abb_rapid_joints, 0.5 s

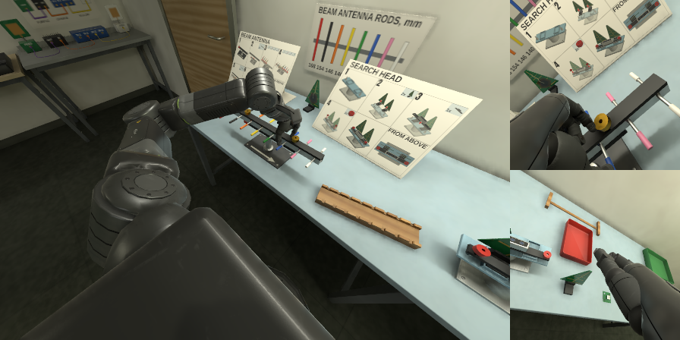R joints 82 100 -41 122 -96 101 -141, 296 -478 323, -8 -7 -99, 92 -39 -5, 30, tips 56 104 75, 27 143 97, 4 153 102, -18 144 97, -40 123 85. L joints 53 69 -43 122 60 -77 39, 445 298 149, 0 1 -100, -99 12 0, 30, tips 15 -15 124, 13 -77 125, 7 -43 74, -10 -40 66, -21 -39 59. Torso joints 297. Base. Head 45 50. Camera 61 56 541, 43 45 -79, 70 -71 -2
T_ROB_R: MoveAbsJ [81.9,99.9,-41.3,121.5,-95.6,100.5,-140.5], vmax, fine, tool0;
T_ROB_R: g_MoveTo 29.6;
T_ROB_R: Set_thumb [55.6,103.9,74.6];
T_ROB_R: Set_index [26.6,143.5,97.2];
T_ROB_R: Set_middle [4.3,153.4,102.2];
T_ROB_R: Set_ring [-17.7,144.4,97.3];
T_ROB_R: Set_little [-39.7,123.0,85.0];
T_ROB_L: MoveAbsJ [53.4,68.7,-43.1,122.3,60.4,-77.1,39.4], vmax, fine, tool0;
T_ROB_L: g_MoveTo 30.3;
T_ROB_L: Set_thumb [15.3,-14.7,124.4];
T_ROB_L: Set_index [13.5,-76.8,125.1];
T_ROB_L: Set_middle [6.6,-43.3,74.4];
T_ROB_L: Set_ring [-10.0,-40.5,65.8];
T_ROB_L: Set_little [-21.4,-38.9,59.5];
Set_torso [297.4];
Set_base [0.0,0.0,0.0];
Set_head [44.7,50.4];

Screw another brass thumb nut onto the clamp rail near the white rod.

T_ROB_R: MoveAbsJ [81.8,99.9,-41.4,121.3,-95.8,100.3,-140.7], vmax, fine, tool0;
T_ROB_R: g_MoveTo 29.5;
T_ROB_R: Set_thumb [56.0,103.6,74.5];
T_ROB_R: Set_index [26.6,143.4,97.2];
T_ROB_R: Set_middle [4.3,153.4,102.3];
T_ROB_R: Set_ring [-17.6,144.4,97.4];
T_ROB_R: Set_little [-39.9,123.3,84.7];
T_ROB_L: MoveAbsJ [56.4,64.0,-43.9,119.4,59.6,-79.9,38.5], vmax, fine, tool0;
T_ROB_L: g_MoveTo 34.1;
T_ROB_L: Set_thumb [14.7,-14.7,123.8];
T_ROB_L: Set_index [15.6,-84.2,124.9];
T_ROB_L: Set_middle [6.6,-43.3,74.5];
T_ROB_L: Set_ring [-10.1,-40.5,65.3];
T_ROB_L: Set_little [-21.0,-39.0,59.4];
Set_base [-0.1,0.0,0.0];
